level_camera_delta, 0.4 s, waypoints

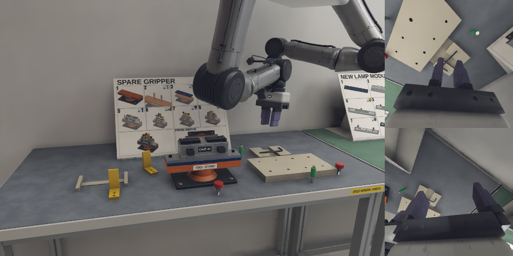R 290 183 1158, -18 97 13, 58 0 82, 94. L 261 254 937, -9 99 -11, -69 2 73, 24. Base. Camera 392, 0 28 96, 100 0 0

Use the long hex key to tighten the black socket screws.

R500500500 L508524510493408503500
